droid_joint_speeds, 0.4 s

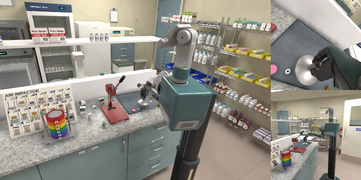R joints -49 12 72 125 31 -78 37, 68 -575 101, 0 1 -100, 18 -98 -1, 16, tips 16 32 124, 22 62 125, 4 64 126, -12 57 122, -28 59 109. Torso joints 837. Base. Camera 370 620 789, -17 -88 -45, -99 16 5

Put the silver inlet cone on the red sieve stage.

[0.01, 0.07, -0.26, 0.21, 0.37, 0.21, -0.73, 0.99, 0.000, 0.000, 0.000, 0.000, 0.000, 0.000, 0.000, 0.000, 0.000, 0.000, 0.000, 0.000, 0.000, 0.000, 0.000, -0.001, 0.000, 0.000, 0.000]
